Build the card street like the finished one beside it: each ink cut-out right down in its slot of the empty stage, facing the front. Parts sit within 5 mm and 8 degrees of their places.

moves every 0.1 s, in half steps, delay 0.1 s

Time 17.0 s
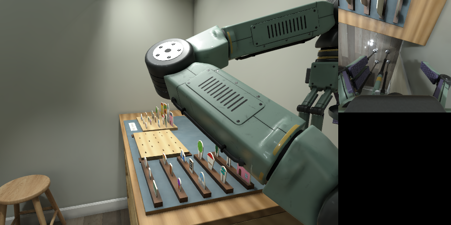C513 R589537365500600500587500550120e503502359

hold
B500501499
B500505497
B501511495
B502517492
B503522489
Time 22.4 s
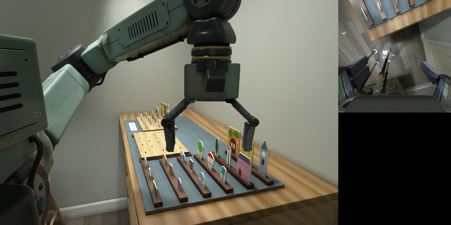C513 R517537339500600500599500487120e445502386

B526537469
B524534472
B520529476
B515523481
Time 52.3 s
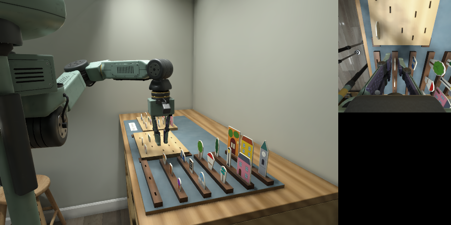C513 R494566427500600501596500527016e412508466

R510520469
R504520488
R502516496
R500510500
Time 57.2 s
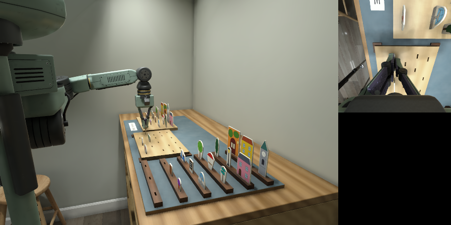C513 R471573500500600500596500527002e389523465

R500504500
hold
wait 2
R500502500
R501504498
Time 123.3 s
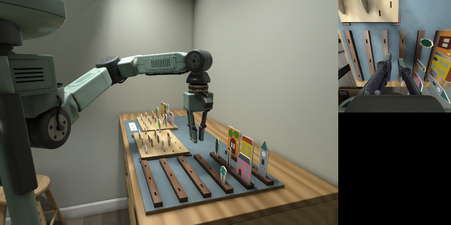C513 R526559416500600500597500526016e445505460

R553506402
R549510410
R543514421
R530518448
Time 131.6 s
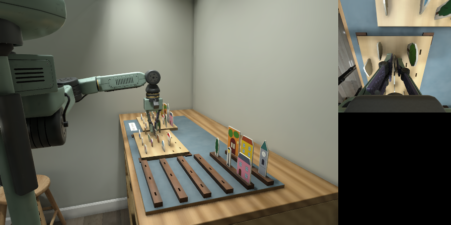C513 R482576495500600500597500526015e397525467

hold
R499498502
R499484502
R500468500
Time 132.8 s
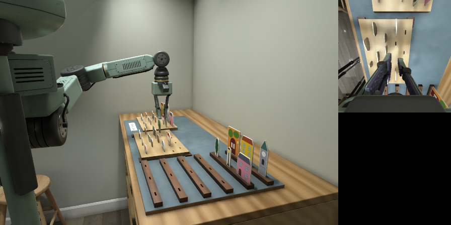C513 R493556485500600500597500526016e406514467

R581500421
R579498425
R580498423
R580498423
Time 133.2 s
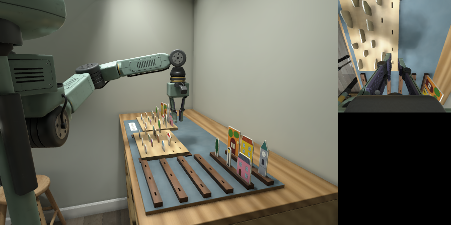C513 R510556469499600500597501526016e422511467

R579500425
R580500423
R579498422
R578498424
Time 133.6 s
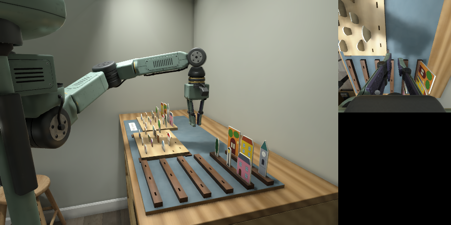C513 R527556452499600500596501526016e439510464

R571502432
R561508442
R542516461
R524520477
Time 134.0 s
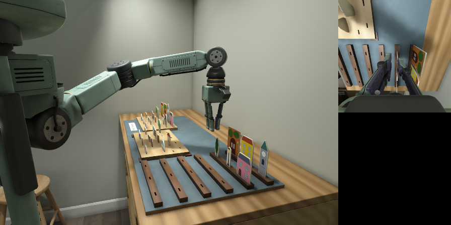C513 R543556437499600500597501526016e456509457

R513520489
R505516496
R500512500
R499506502
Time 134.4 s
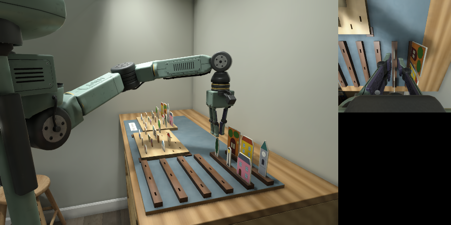C513 R546560434499600500597501526016e459511456

hold
R500502500
hold
hold
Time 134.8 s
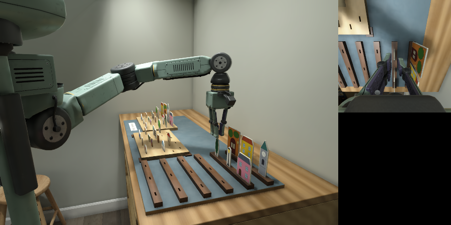C513 R546561435500600500597500526016e459511456

R500510500
R500522500
R500536500
R500542500
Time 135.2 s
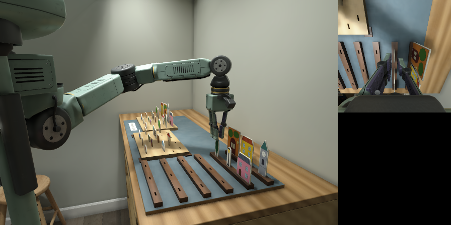C513 R546564435500600500597500526016e459512457

R498538499
R500528500
R500514500
hold
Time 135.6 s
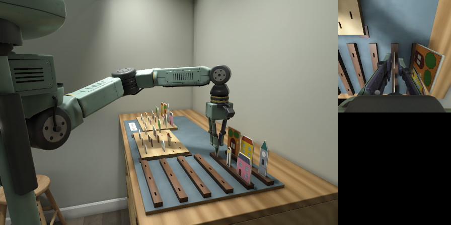C513 R546571435500600500597500526016e459516458

hold
R500500500500500500484
hold
hold
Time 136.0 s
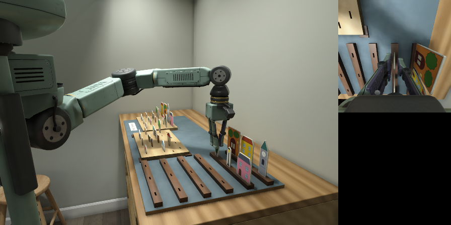C513 R546571435500600500597500526013e459516458

hold
hold
hold
hold
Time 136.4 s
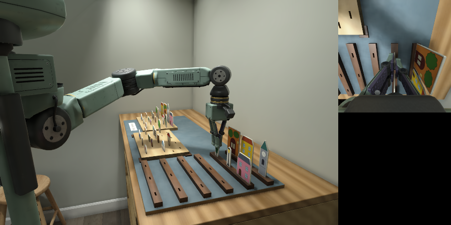C513 R546571435500600500597500526002e459516458

hold
R500498500
R500488500
R497476501
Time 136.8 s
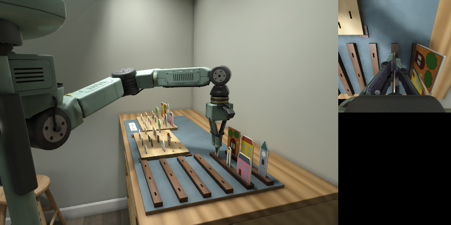C513 R546571435500600500597500526002e459516458

R486466504
R472462510
R446470516
R420478522
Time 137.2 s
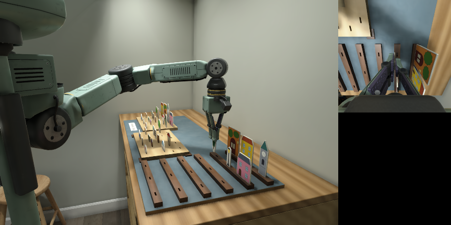C513 R542564436500600500597500526002e456513458

R403486527500498500500
R399490527
R399492527
R402494529
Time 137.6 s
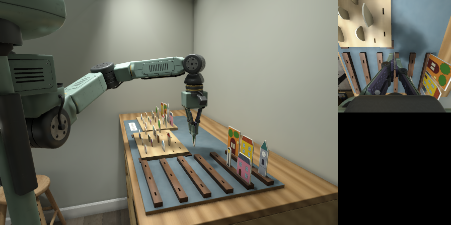C513 R522561441501600500596499527002e437511464

R416504525
R436514518
R463522509
R484524505
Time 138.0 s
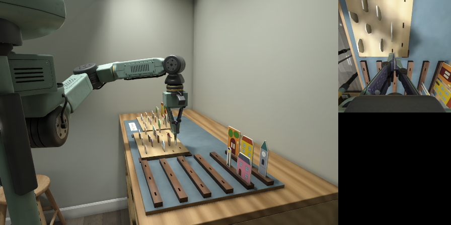C513 R506562446501600500596499527002e419512467

R495520502
R499514502
R500510500
R500508500
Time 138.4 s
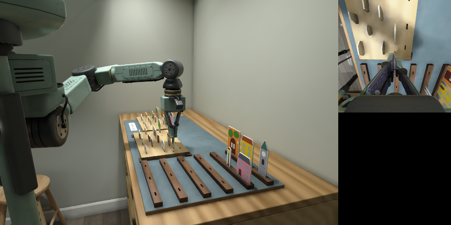C513 R504566446500600500596500527002e417514468

hold
R500502500
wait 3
R501504498
R501506498
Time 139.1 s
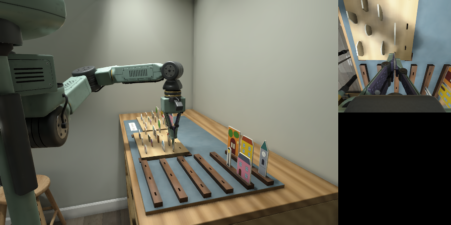C513 R504567446500600500596500527002e417514468

R500510500
R500512500
R500514500
R500516500
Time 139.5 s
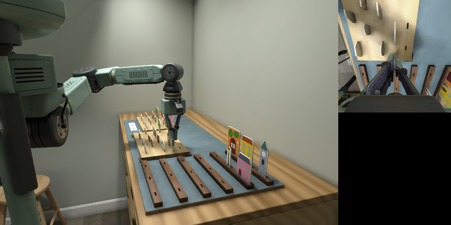C513 R505569446500600500596500527002e417515468

R500518500
R500514500
hold
hold
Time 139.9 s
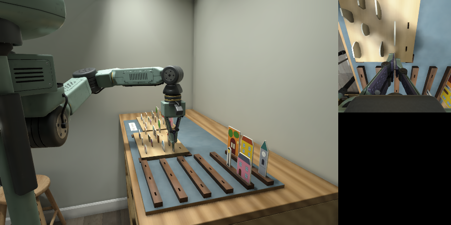C513 R505571446500600500596500527002e417516468

R500506500498500499510
R500502500
hold
hold
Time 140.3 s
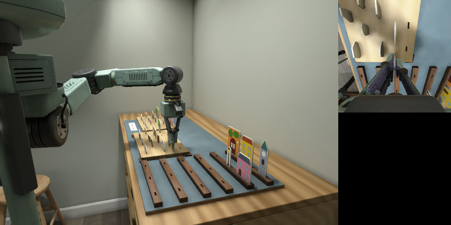C513 R504571446501600500596500527008e417516468

hold
R502496501
R502484501
R501466498
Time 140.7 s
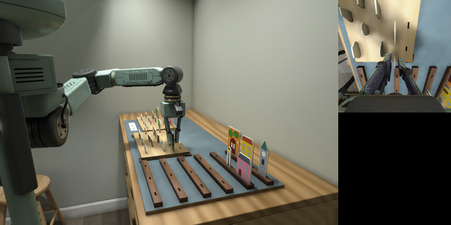C513 R505571446501600500596500527016e417516468

R504442497
R508426493
R525430484
R543450471
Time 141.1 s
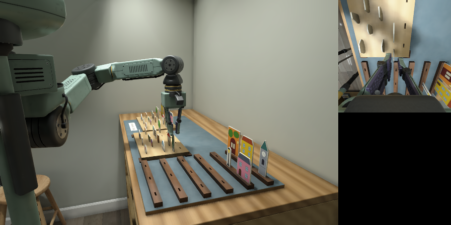C513 R506560445501600500596499527016e418511467

R568476455
R583496443
R594506435
R594508435
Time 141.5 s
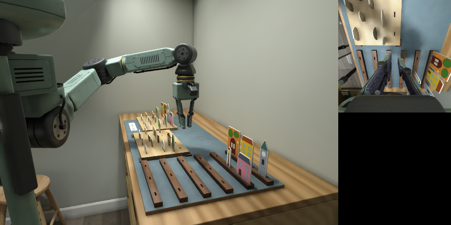C513 R519553436500600500596500527016e433506464

R594508435500500500500
R593508437
R589512441
R575516450
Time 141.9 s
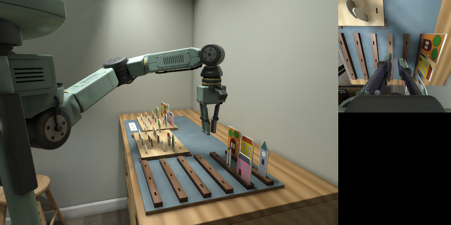C513 R538555423499600499596501527016e456506456

R554522463
R532524479
R515522492
R505516498
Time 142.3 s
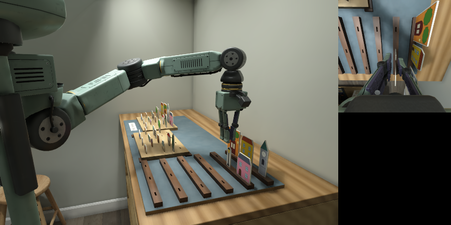C513 R550559415499600500596501527016e468508449

R500512500
R500508500
R500504500
hold
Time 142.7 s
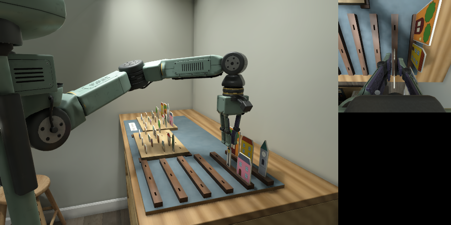C513 R551561414500600500596500527016e468509450

hold
R499510502
R499522502
R499536502
R500544500
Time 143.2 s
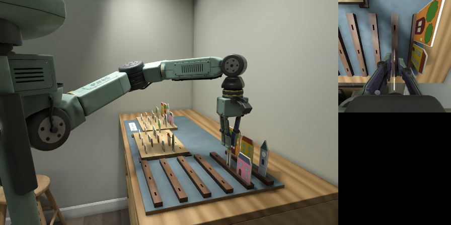C513 R551564415500600500596500527016e468510450

R498536499
R498526499
R500512500
hold
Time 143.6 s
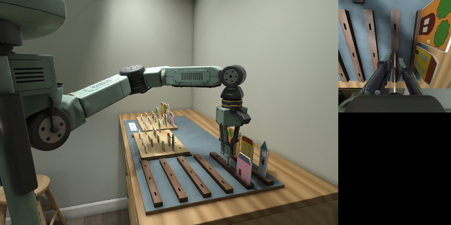C513 R551571415500600500596500527016e468514451

R500500500
R500500500500500500484
hold
hold
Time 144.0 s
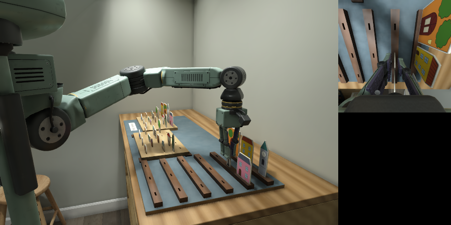C513 R551572415500600500596500527014e468514451

hold
hold
hold
hold
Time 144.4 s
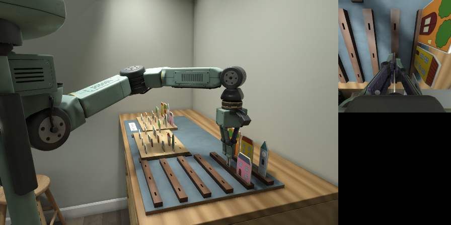C513 R551572415500600500596500527002e468514451

hold
R500492500
R500480500
R493470508
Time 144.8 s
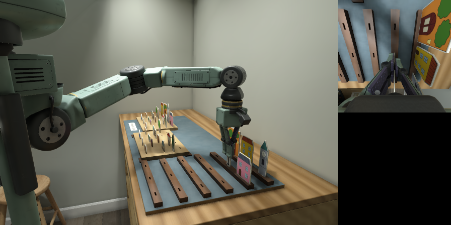C513 R551571415500600500596500527002e468514451

R485464519
R469468540
R453478566
R439490583
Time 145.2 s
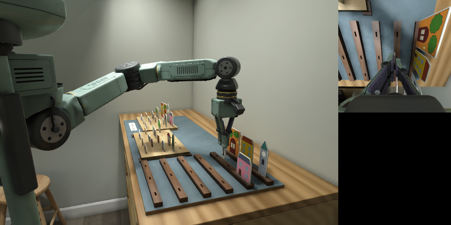C513 R546564421500600500596500527002e464510453

R433494589
R431496590
R431496590
R433496591
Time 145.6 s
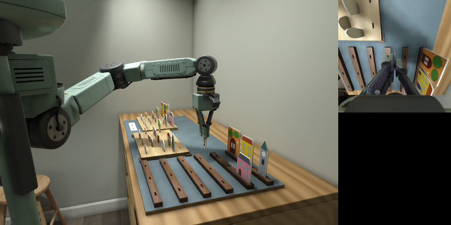C513 R532563439501600499596500527002e447510461

R433496591
R433496591
R433496591
R433496591
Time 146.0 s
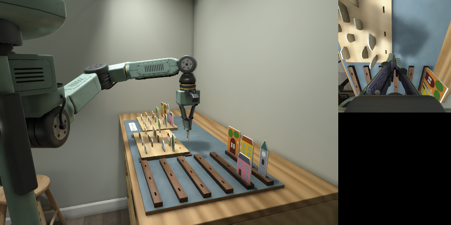C513 R518562458500600499596500527002e430511466

R433496589
R432496593
R430496592
R436500584
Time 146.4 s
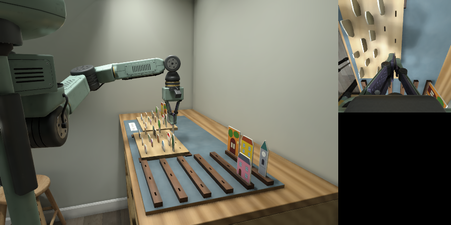C513 R503561477500600499596500527002e416513467

R445508572
R459516555
R476524532
R490526515
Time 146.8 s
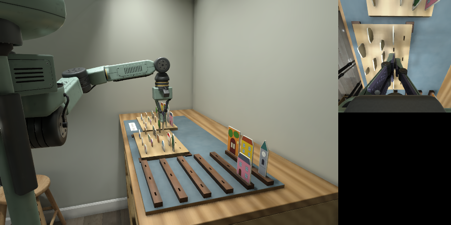C513 R493563491500600499596500527002e407515467

R498522504
R500514500
R500508500
R500506500
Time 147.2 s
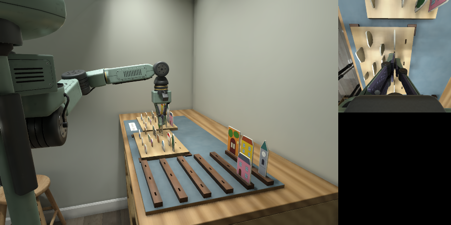C513 R492567492500600500596500527002e406518468

hold
R500502500
R500502500
hold
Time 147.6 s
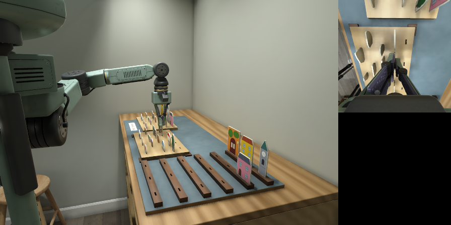C513 R492568492500600500596500527002e406518468

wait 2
R501502498
R501504498
R500508500
R500512500
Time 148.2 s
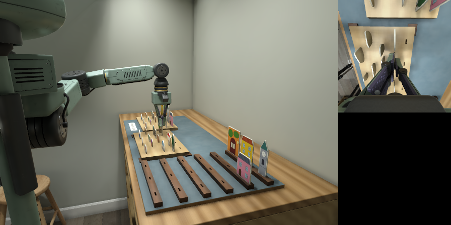C513 R492568492500600500596500527002e406518468

R500516500
R500516500
R500516500
R500514500
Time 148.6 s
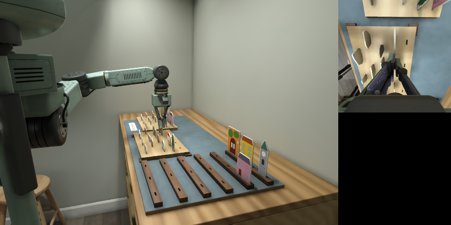C513 R492571492500600500596500527002e405519468

R500510500
hold
hold
R500506500500500500510
R500502500
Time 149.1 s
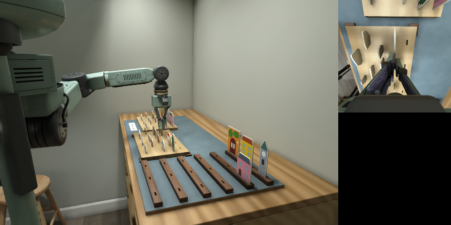C513 R492571492500600500596500527002e405520468

hold
hold
hold
R500498500
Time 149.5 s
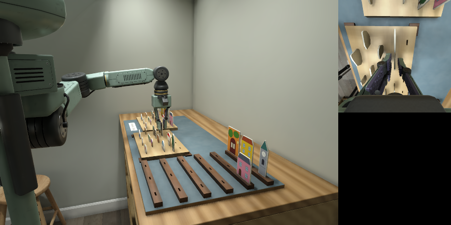C513 R492572492500600500596500527016e405520468

R500486500
R501470498500502500500
R502446496
R506428494
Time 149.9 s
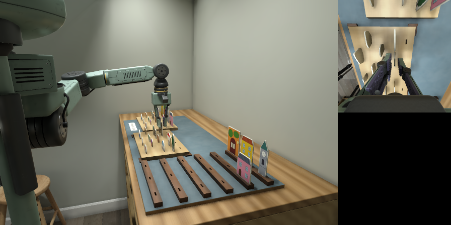C513 R492567492500600500597500526016e405519468

R512430482
R524442465
R538466443
R550484425
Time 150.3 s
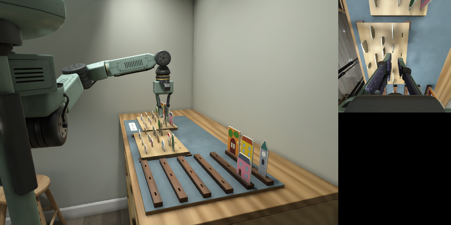C513 R495554487500600500597500526016e408512466

R555498416
R558500411
R560502410
R561502408
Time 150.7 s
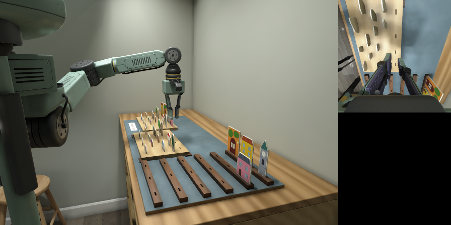C513 R507553469500600500597500526016e417509466

R559502407
R558502411
R558502411
R559502409
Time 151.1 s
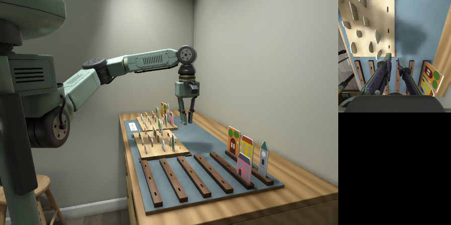C513 R520553450500600500597500526016e430506464

R560502410
R560502410
R560502410
R558500411
